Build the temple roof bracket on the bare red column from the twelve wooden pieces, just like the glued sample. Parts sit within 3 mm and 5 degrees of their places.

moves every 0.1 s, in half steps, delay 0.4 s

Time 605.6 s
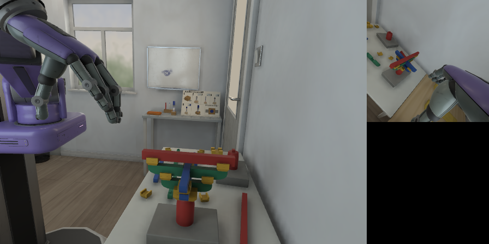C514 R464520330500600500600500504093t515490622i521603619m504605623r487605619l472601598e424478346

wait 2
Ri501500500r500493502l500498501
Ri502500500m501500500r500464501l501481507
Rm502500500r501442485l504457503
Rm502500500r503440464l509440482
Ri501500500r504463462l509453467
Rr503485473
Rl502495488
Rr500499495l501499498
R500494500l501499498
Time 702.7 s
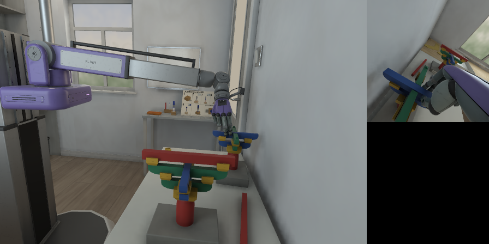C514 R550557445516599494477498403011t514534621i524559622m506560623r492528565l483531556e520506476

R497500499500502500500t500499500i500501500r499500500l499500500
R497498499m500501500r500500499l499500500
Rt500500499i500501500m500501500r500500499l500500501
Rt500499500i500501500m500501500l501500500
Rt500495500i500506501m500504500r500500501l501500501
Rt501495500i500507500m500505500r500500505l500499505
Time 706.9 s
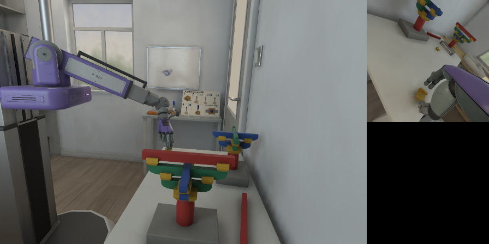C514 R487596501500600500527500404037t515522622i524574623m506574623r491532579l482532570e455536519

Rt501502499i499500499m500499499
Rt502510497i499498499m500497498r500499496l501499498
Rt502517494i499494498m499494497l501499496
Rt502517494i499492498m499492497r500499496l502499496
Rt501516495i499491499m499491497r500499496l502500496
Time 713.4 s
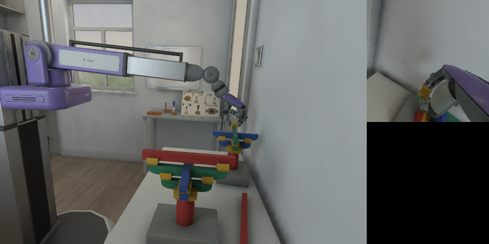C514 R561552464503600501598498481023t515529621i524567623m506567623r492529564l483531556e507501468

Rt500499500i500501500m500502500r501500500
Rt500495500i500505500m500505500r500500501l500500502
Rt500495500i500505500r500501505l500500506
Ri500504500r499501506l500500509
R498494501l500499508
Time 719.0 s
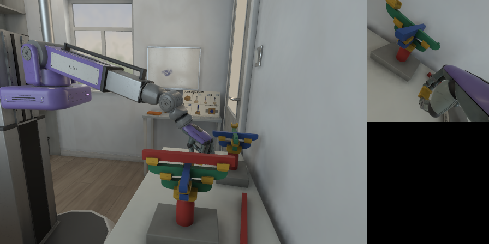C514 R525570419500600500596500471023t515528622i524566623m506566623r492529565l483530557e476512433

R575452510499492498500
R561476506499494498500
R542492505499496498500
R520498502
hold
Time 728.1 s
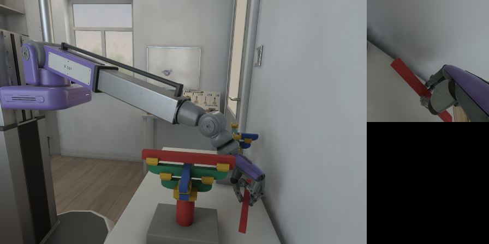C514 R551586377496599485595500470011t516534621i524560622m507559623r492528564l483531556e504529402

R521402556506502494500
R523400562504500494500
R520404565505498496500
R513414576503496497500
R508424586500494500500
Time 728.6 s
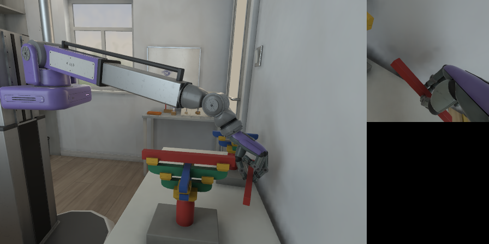C514 R555568388499599487595497469011t516534621i524560622m507559623r492528564l483531556e506512411

R502438599496490501500
R496452607495488504500
R491468611494486506500
R489478611494486506500
R490492601495488504500
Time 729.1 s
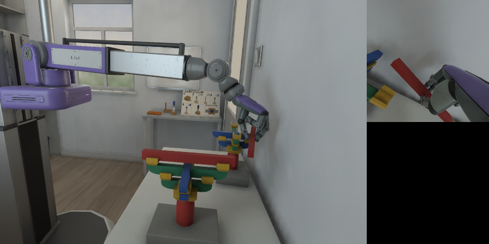C514 R560545408502599489596495472011t516534621i524560622m507559623r492528564l483531556e508494429

R492506587497490503500
R494512563499492503500
R494510538
R496506518500498500500
hold
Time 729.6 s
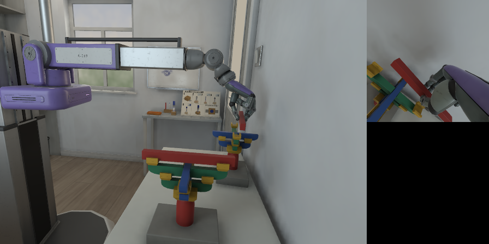C514 R558539436499599483599498484011t516534621i524560622m507559623r492528564l483531556e506490452

Rt500515494i499493498l501500501
hold
hold
R497508499
R497518497500498500500
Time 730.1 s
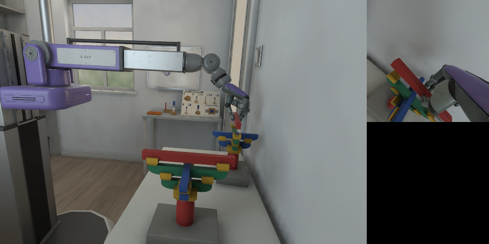C514 R558542444499598482599499487011t516534621i524560622m507559623r492528564l483531556e505492457

R497522497
R496520499
R496516501
R498510501
R499506498502502499500
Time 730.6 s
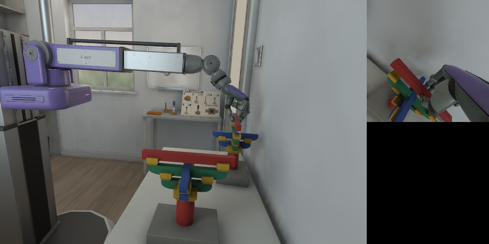C514 R557545444499598482599499487011t515534621i524560622m507559623r492528564l483531556e505494456

R499504498
R497502499
hold
hold
hold
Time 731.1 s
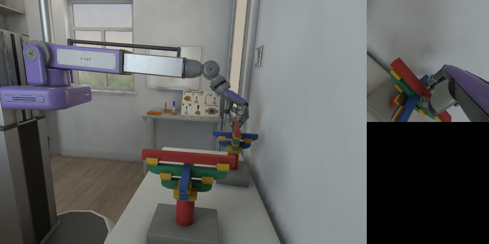C514 R557549444499599483599499487011t515534621i524560622m507559623r492528564l483531556e505497456

R498500501498502501500t500508497i499497499m499494497
R498502501t499500500i500499500m500501500r500500499l500500499
Rt500499500i500501500r501500500l501500500
Rr499500500l500500501
Rt500500499i500501500m500501500r499500500l500500501
Rt500499500i500501500
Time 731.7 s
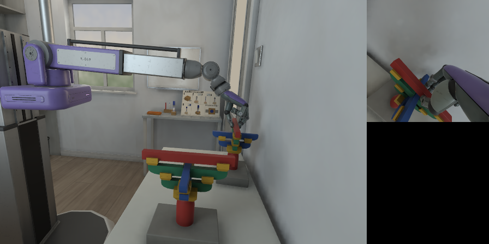C514 R557549444498598482599499486012t515533622i523560622m506559623r492528564l483531556e505498457

Rt500495500i500505500m500505500r500500501l500500501
Ri500506500m500507499r500501505l500501505
Rt500497500i500505500r500501506l500500505
R497496499l500501509
R497482499r500501503l500500505
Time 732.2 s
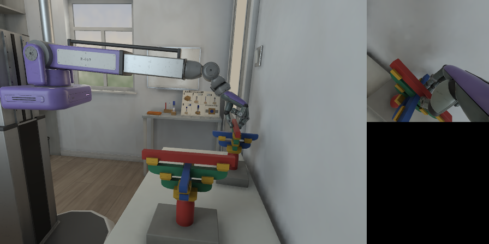C514 R557550444498598482599499486018t515530622i524563622m507562623r492528565l483531556e505498457

R496464499t500498500i500502500m500503500r500501503l500501507
R485440501t500494500i500506500m500506500r499501503l500501506
R466422505t500491500i500509500m500509500r499501503
R432440513t500489500i500511500m500510500r499501503
R405466518t500491500i500509500m500509500l500501502
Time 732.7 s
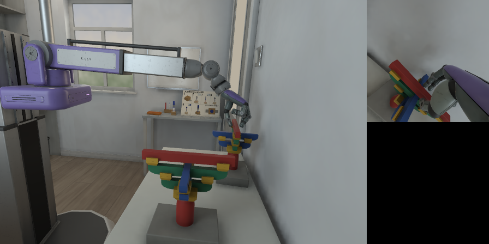C514 R557546444498598482599499486027t515527622i524568622m507569623r492530573l482531565e505495457

R402478517r500500501
R416480514
R440488510501498502500
R462494507
R482496502
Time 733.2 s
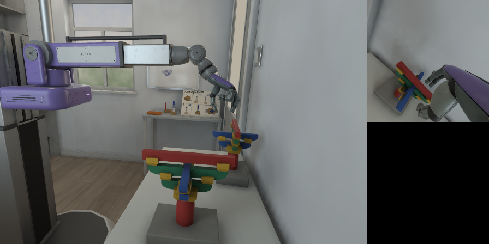C514 R539533447499598482599498486053t515514622i524582623m507582623r491531578l482532570e487484460

R494498500
hold
hold
hold
hold
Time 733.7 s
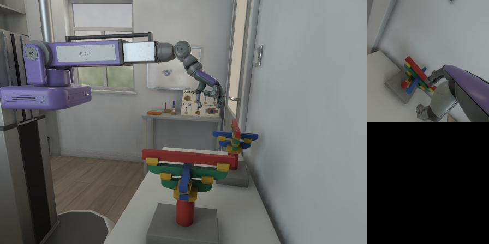C514 R530531449498598482599499487054t515513622i524582622m507583623r491531578l482532570e478483462

hold
hold
hold
hold
hold
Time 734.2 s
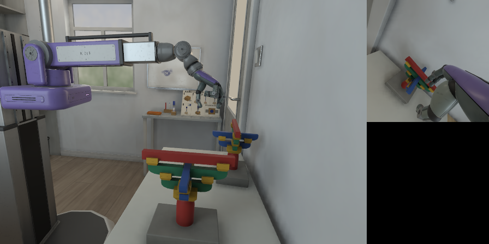C514 R530531449498598482599499487054t515513622i524582622m507583623r491531578l482532570e478483462

hold
hold
hold
hold
hold
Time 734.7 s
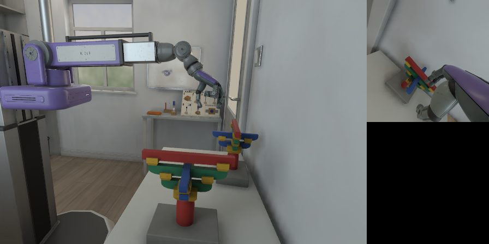C514 R530531449498598482599499487054t515513622i524582622m507583623r491531578l482532570e478483462

done
